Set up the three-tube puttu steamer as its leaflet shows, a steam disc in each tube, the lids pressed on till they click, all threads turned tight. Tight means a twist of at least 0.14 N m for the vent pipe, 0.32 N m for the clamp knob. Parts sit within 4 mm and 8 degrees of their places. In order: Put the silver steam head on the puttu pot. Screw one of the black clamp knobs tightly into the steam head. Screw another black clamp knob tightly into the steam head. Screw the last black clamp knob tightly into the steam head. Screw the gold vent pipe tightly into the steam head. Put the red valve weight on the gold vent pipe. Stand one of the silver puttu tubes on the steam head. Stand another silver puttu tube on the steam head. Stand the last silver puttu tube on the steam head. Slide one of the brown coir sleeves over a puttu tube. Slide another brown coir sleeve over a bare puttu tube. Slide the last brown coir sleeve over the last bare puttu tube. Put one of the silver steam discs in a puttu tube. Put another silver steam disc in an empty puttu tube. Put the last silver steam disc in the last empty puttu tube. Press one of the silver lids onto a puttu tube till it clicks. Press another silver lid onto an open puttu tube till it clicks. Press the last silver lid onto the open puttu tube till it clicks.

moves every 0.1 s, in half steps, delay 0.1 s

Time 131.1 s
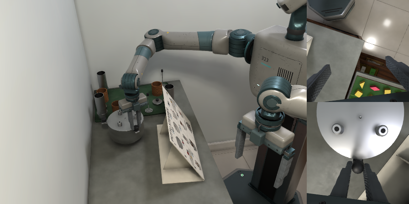C535 R468731520500600500592500539026e498648599 L571666390500600500558500418128e650610360

hold
hold
hold
hold
R502498499500454500510
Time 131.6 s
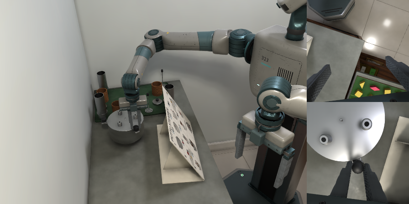C535 R468731520500600500599500513026e498649598 L571666390500600500558500418128e650610360

R502498499500406500500e495492491
R503498501500366500500
R503496501500350500500
R503496501500346500500
R501500502500344500500
